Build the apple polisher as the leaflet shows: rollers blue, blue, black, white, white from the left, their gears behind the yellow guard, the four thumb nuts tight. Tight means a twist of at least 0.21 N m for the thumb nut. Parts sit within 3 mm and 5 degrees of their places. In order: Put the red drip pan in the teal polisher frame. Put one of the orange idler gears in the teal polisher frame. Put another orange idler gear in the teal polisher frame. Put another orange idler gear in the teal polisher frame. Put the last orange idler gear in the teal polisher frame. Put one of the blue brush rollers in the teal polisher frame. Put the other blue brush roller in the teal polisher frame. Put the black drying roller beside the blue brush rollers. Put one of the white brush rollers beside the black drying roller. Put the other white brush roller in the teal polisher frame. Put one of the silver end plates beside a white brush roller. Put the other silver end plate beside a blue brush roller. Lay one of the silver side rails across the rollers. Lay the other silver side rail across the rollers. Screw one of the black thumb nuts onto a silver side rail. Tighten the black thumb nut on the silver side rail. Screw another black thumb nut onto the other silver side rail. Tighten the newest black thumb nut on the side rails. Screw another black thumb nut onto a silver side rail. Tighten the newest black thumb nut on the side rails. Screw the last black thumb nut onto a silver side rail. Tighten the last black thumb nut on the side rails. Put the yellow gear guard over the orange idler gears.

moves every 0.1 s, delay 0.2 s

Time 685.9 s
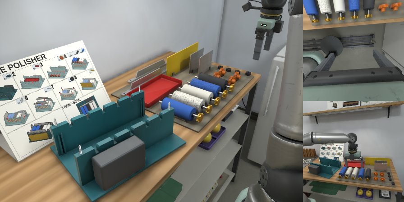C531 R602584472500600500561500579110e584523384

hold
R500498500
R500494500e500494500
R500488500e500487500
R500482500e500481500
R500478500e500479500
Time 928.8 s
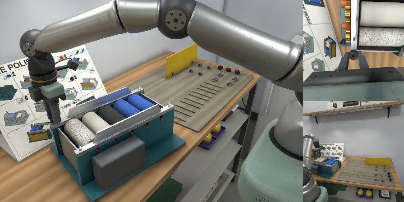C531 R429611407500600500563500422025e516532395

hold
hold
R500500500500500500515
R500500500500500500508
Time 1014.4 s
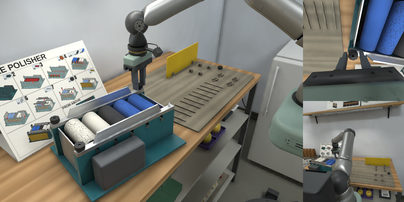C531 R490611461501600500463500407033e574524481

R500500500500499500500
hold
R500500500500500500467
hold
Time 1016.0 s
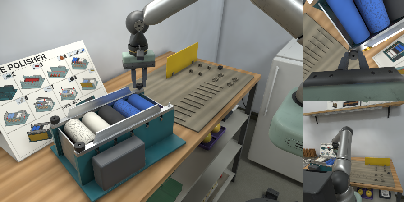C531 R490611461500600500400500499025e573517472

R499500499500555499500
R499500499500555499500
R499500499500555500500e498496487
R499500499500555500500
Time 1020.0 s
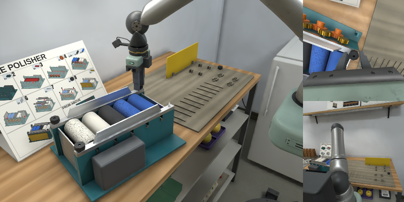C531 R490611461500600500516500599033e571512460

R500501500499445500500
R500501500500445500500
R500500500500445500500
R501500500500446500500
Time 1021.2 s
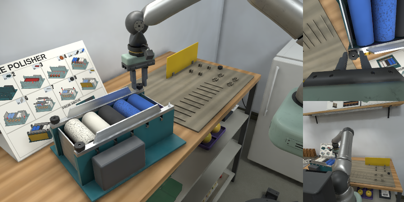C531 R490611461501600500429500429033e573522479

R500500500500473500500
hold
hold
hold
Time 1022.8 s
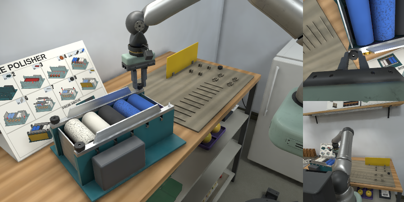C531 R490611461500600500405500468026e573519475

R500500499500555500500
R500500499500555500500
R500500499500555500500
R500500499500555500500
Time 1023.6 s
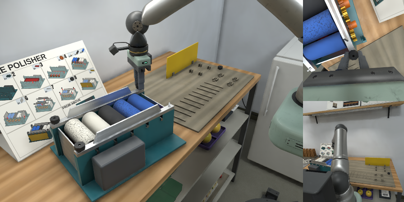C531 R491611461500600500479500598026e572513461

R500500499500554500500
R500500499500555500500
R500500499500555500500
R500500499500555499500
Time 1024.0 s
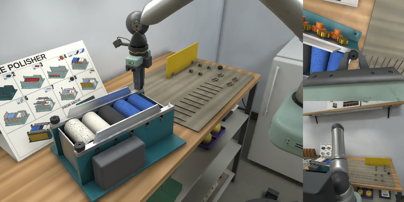C531 R490611461500600500558500582026e571511455

R500500499500555499500
R500500499500555500500
R500500499500555500500
R500500499500555499500
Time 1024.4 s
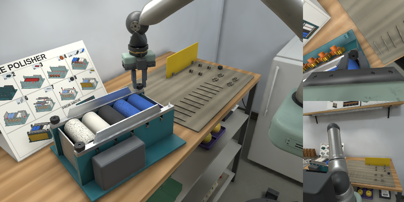C531 R490611461500600500599500511026e570510448

R500500499500555499500
R500500499500555500500
R500500499500548500500
R500500499500527500500
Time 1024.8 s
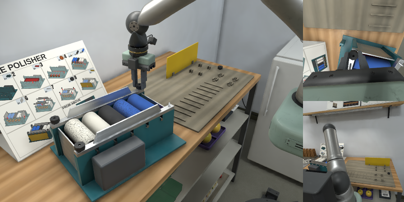C531 R490611461500600500575500434025e568511441

hold
hold
R500500499500499500515
R500500499500499500508
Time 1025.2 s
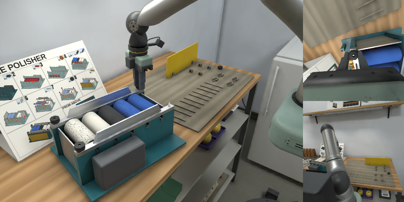C531 R490611461500600500557500418025e568511438

hold
R500500501500483500500e501499509
R500500501500461500500
R500500502500448500500
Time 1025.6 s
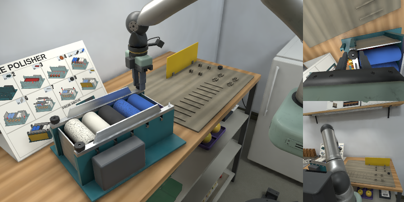C531 R490611460500600500565500424033e568511440

R500501500500445500500
R500500500500445500500
R500500500500445500500
R500500500500445500500
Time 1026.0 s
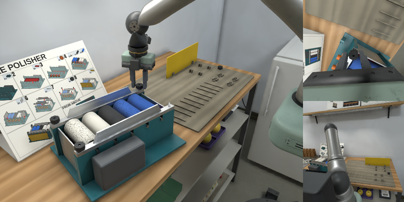C531 R490611461500600500600500495033e569510447

R500500500500445500500
R500500500500446500500
R500500500500446500500
R500500500500445500500
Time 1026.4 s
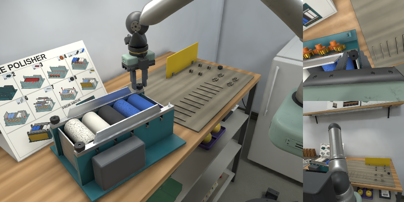C531 R490611461500600500571500571033e570511453

R500500500500445499500
R500500500500445499500
R500500500500445500500e503506520
R500500500499445500500
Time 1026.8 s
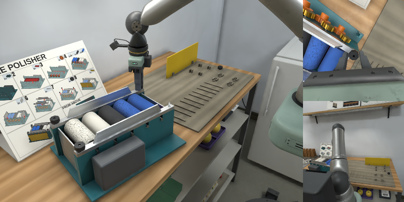C531 R490611461501600500495500600033e571512460

R500501501499446500500
R500500500500446500500
R501500500500445500500
R500501500500445500500
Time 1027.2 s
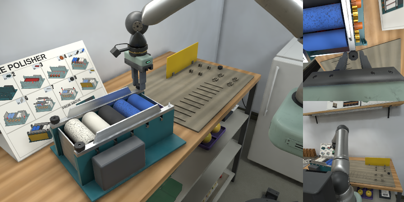C531 R490611461500600500423500563033e572515468

R500500500500445500500
R500500500500445500500
R500500500500445500500
R500500500499445500500
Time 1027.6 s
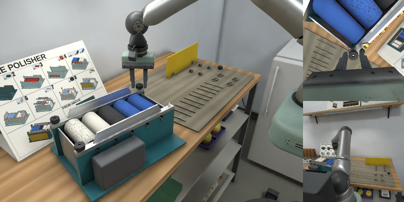C531 R490611461501600500401501484033e573519474

R500500500499446500500
R500500500500446501500
R500501500500446500500e501513515
R500500500500462500500
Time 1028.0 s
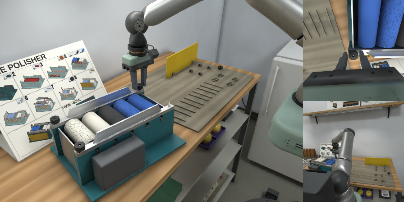C531 R490611461500600500445500416033e574522479

R499501500500484500500
R500500499
hold
hold
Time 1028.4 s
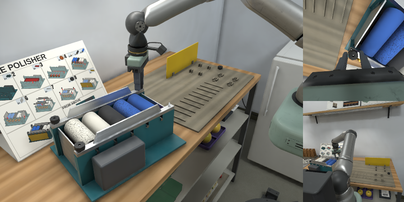C531 R490611461500600500477500403033e574525482

hold
R500500500500500500467
hold
hold
hold
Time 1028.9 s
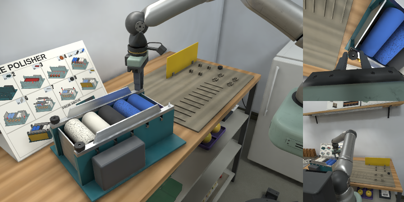C531 R490611461500600500477500403026e574525482

R500500499499507500500
R500500499500528500500
R500500499500547500500
R500500499500554500500
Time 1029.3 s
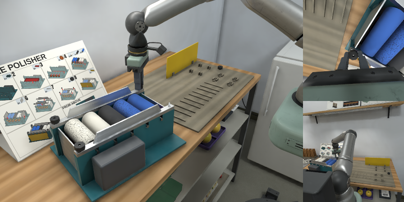C531 R490611461501600500467500405026e574524481

R500500499500555500500
R500500499500555500500
R500500499500555500500
R500500499501554500500
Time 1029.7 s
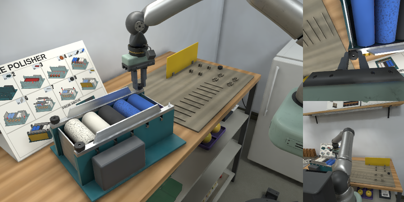C531 R490611461500600500409500459026e573519475

R500500499500555500500
R500500499500555500500e498494488
R499500499500555500500
R499500499500555500500
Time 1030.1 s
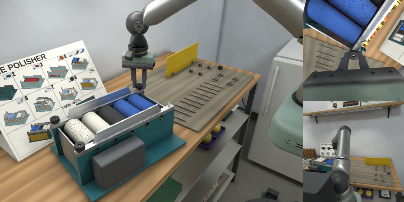C531 R491611461500600500408500540026e573515469

R499500499500555500500
R499500499500555499500
R499500499500555500500
R499500499500555500500
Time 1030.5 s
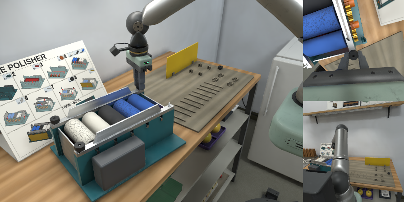C531 R491611461500600500468500595026e572513462

R499500499500554500500
R499500499500555500500
R499500500500555500500
R499500500500555500500
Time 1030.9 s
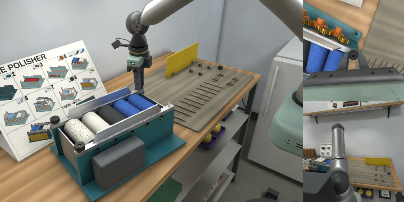C531 R491612461500600500549500587025e570511455

R499500500500555500500
R499500500501555499500
R499500500500555499500e497500487
R500500500500554500500
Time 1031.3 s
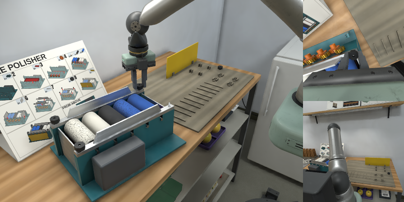C531 R490612461500600499598500521025e569511448

R500500500500555500500
R500500500500555500500
R500500500500548500500
R500500500500527500500
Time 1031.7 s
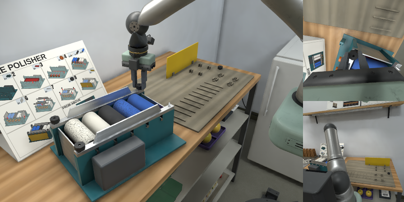C531 R490612461500600499581500442025e568511441

hold
hold
R500500500500500499515
R500500500500500500508
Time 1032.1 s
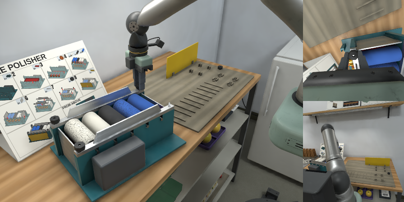C531 R490612461500600500557500418025e568511439

R500500500500499500500
R500500500500483500500
R500500500500461500500
R500500500500449500500
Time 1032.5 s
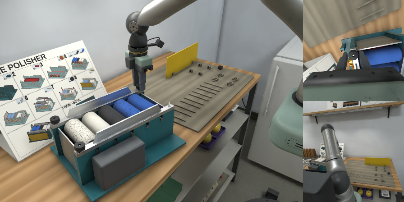C531 R490612461500600500560500420033e568511440

R500500500500446500500
R500500500500445500500
R500500500500445500500
R500500500500445500500
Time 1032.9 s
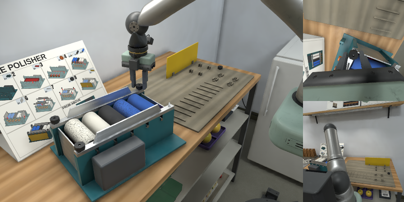C531 R490612461500600500599500484033e569510446

R500500500500445500500
R500500500500445500500e504503520
R500500500500446500500
R500500501499446500500
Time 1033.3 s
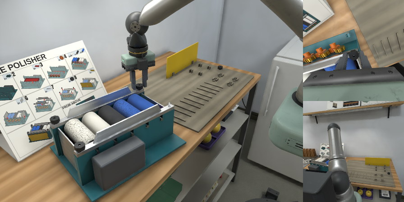C531 R490612461500600500578500563033e570511454

R500500500499445500500
R500500500500445500500
R500500500500445500500
R500500499500445500500
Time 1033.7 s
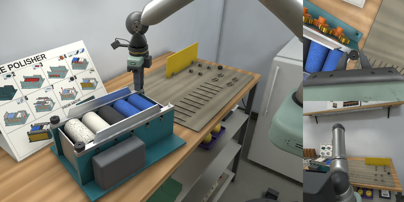C531 R490612461500600499505501600033e571513461

R500500500500445500500
R501500500500446500500
R500500500500446500500
R500501500500445500500
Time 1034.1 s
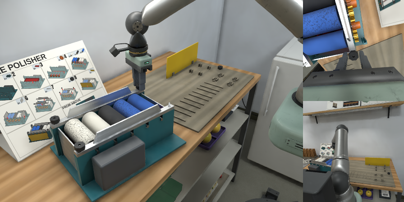C531 R490611461500600500429500571033e572515467

R500500500500445500500
R500500500500445500500
R500500500500445500500e502511517
R500500500500445500500
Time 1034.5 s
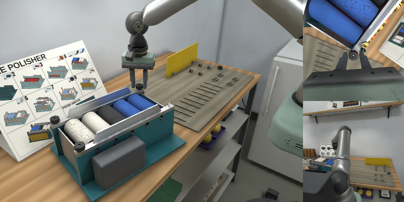C531 R490611461500600500400500495033e573518473

R500501501499445500500
R500501500499445500500
R500500500500446500500
R500500499500462500500
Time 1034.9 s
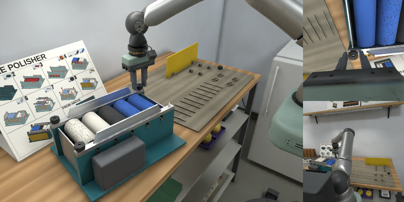C531 R490612461501600500437500422033e574523480

R500500499500484500500
hold
hold
R500500500500501500467
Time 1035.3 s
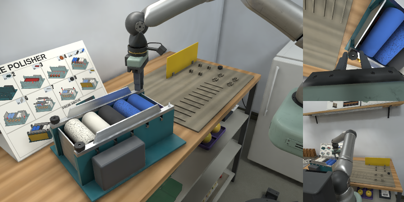C531 R490612461501600500478500403033e574525482

hold
hold
hold
hold
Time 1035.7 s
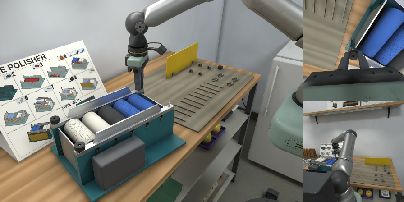C531 R490612461501600500477500403026e574525482

R500500499500516500500
R500500499500537500500
R500500499500548500500
R499500500500550500500
R499500500500551500500e499492490
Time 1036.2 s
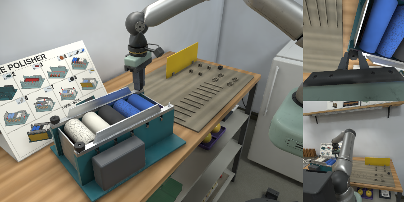C531 R491612461501600500436500423026e573522479

R499500500500552500500
R499500500500551500500
R500500500501551500500
R500500500501551500500
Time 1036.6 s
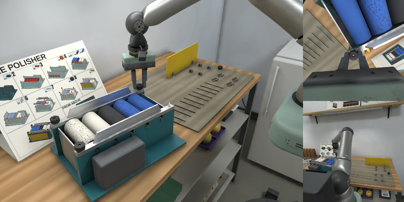C531 R490612461500600499400500490026e573518474

R500500500500551500500
R500500500500551500500
R500500500501552500500e498495488
R500500500501551500500
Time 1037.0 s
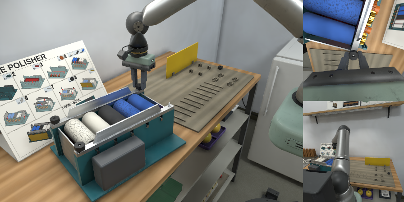C531 R490612461500600499422500563026e572515467

R500500500500551500500
R500500499500551500500
R500500499500551499500
R500500499500551499500
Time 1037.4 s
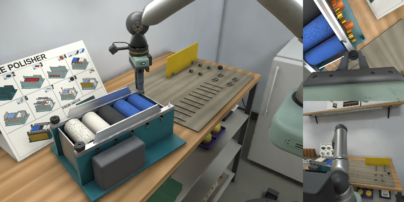C531 R490612461500600500489500599026e572513462

R500500499500551500500
R500500499500551500500
R500500499500551500500
R500500499500551500500
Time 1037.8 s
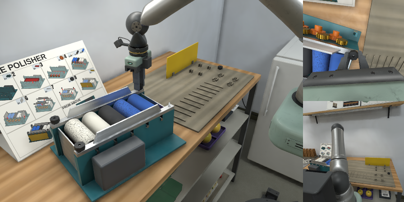C531 R490612461500600500562500578025e570511455

R500500499500551499500
R500500499500551499500
R500500499500552500500
R500500499500552500500
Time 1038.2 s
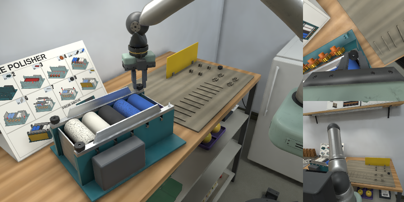C531 R490612461500600500599500512025e569511448

R500500499500551499500
R500500499500551499500
R499500499500551500500
R499500499500536500500
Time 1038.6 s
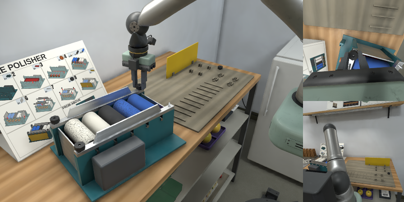C531 R491612461500600500579500438025e568511441

R499500499500516500500
hold
hold
R499500499500501500515
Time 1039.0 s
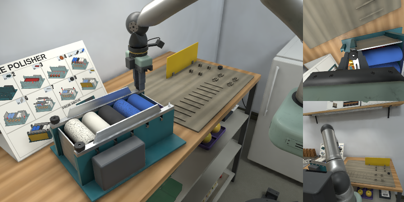C531 R491612461500600500555500417026e567511439

R499500499500501500511
R500500500
hold
hold
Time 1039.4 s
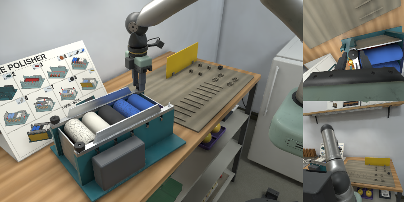C531 R490612461500600500555500416037e567511438

hold
R500488501
R503477503500498500500
R514478515500495500500e515483510
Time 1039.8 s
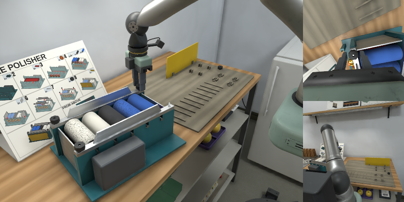C531 R490610461500600500555500416037e568511438

R526487528500491500500
R533495537500487500500
R536500537500484500500
R535503537500483499500
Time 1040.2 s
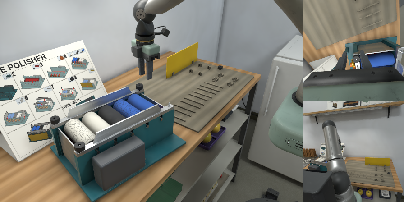C531 R500603472500600500565500424037e576503444

R534504536500482499508
R531504534500482500500
R530504532500482500500
R528505529500481500500
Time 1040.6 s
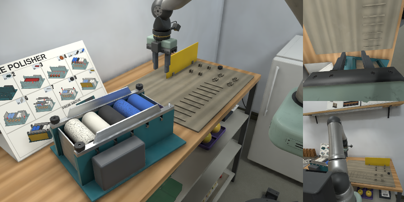C531 R515605487500600500583500444045e583498453

R526505529500481500500
R526504528500482499500
R525505527500482499500
R524505526500481500500
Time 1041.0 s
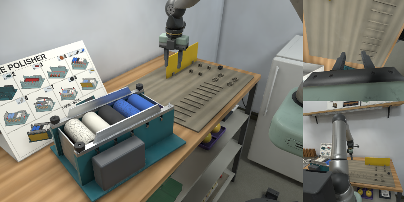C531 R527607500500600500595500470045e589496461

R524505526500481500500
R525505526500482500500
R523505525500482500500
R524505525500482500500
